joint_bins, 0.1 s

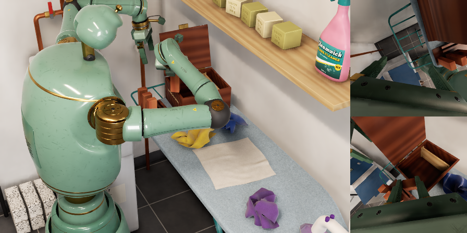R joints 97 18 -69 122 -142 96 18, 431 70 1072, 38 55 -75, 82 -57 0, 34. L joints 130 75 -104 125 136 -107 50, 418 310 1031, 14 -10 -98, -57 -82 0, 110. Torso joints 263. Base. Camera -237 -1411 2016, 33 74 -58, 91 -42 -1

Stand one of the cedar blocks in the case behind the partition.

132 122 123 122 119 135 139 37 128 128 128 128 128 128 128 255 128 128 128 128
